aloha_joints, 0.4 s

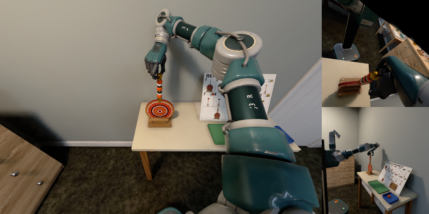R joints -62 146 64 48 -31 113 74, 561 -230 314, -2 -1 -100, -60 80 1, 19, tips 16 23 107, 17 70 108, 7 44 74, -10 41 65, -22 40 58. Torso joints 527. Base. Head -25 42. Camera 131 -39 555, 67 -31 -67, -42 -91 0
[-1.081, 2.550, 1.113, 0.842, -0.541, 1.974, 1.296, 0.19, 0.016, 0.023, 0.107, 0.017, 0.070, 0.108, 0.007, 0.044, 0.074, -0.010, 0.041, 0.065, -0.022, 0.040, 0.058, 0.527, 0.000, 0.000, 0.000, -0.437, 0.732]

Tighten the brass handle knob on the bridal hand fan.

[-1.080, 2.549, 1.110, 0.845, -0.538, 1.974, 1.296, 0.19, 0.016, 0.024, 0.107, 0.017, 0.070, 0.108, 0.007, 0.044, 0.074, -0.010, 0.040, 0.065, -0.021, 0.040, 0.059, 0.527, 0.000, 0.000, 0.000, -0.435, 0.733]
